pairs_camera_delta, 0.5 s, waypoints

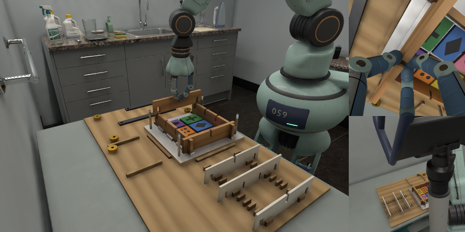R 17 -73 825, -2 85 52, 56 44 -70, 5, tips 0 -15 147, 4 5 145, -8 5 144. Base. Camera 446, -1 -89 -46

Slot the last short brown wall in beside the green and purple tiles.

position x=+0 y=+20 z=+10 grip=-5 thumb thumb_x=+0 thumb_y=+12 thumb_z=-6 index index_x=-7 index_y=-11 index_z=-6 middle middle_x=+8 middle_y=-5 middle_z=-5 | base forward=+0 left=+0 turn_left=+0.0
